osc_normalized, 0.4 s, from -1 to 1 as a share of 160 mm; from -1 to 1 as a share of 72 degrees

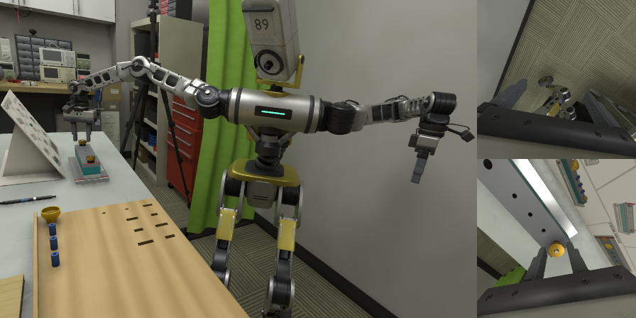R -39 -772 103, 0 0 -100, 30 -95 0, 39. L 170 450 207, 0 0 -100, 87 -50 0, 110. Base. Camera 1013 -12 441, -95 -9 -30, -12 99 11

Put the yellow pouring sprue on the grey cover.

[0.422, 0.213, 0.113, -0.001, 0.001, 0.167, 0.05, 0.000, 0.000, 0.000, 0.000, 0.000, 0.000, -1.00, 0.000, 0.000, 0.000]
